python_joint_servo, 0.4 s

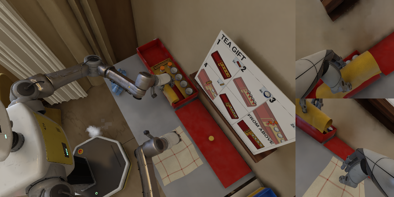R joints 45 58 -66 125 26 -76 80, 595 -205 108, 0 0 -100, 100 1 0, 20, tips 16 33 134, 25 69 136, 6 69 135, -12 69 131. L joints 54 31 -57 96 21 -79 68, 741 71 151, 13 0 -99, -99 1 -13, 40, tips 13 -17 135, 24 -73 136, 6 -74 136, -11 -72 132. Torso joints 759. Base. Camera 448 -347 1169, 14 37 -92, 88 -48 -6
right.servo_j([0.788, 1.014, -1.159, 2.176, 0.458, -1.318, 1.398])
right.gripper.move(0.020)
right.move_thumb(0.016, 0.033, 0.134)
right.move_index(0.025, 0.069, 0.136)
right.move_middle(0.006, 0.069, 0.135)
right.move_ring(-0.012, 0.069, 0.131)
left.servo_j([0.945, 0.533, -1.003, 1.677, 0.358, -1.375, 1.195])
left.gripper.move(0.040)
left.move_thumb(0.013, -0.017, 0.135)
left.move_index(0.024, -0.073, 0.136)
left.move_middle(0.006, -0.074, 0.136)
left.move_ring(-0.011, -0.072, 0.132)
torso.move(0.759)
base.move(0.000, 0.000, 0.000)

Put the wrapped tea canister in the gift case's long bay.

right.servo_j([0.787, 1.013, -1.159, 2.176, 0.457, -1.317, 1.398])
right.move_thumb(0.016, 0.032, 0.134)
right.move_index(0.025, 0.069, 0.135)
right.move_middle(0.007, 0.069, 0.136)
right.move_ring(-0.011, 0.068, 0.132)
left.servo_j([0.985, 0.526, -0.999, 1.498, 0.378, -1.234, 1.140])
left.gripper.move(0.025)
left.move_thumb(0.015, -0.041, 0.130)
left.move_index(0.023, -0.062, 0.133)
left.move_middle(0.006, -0.068, 0.134)
left.move_ring(-0.011, -0.067, 0.131)
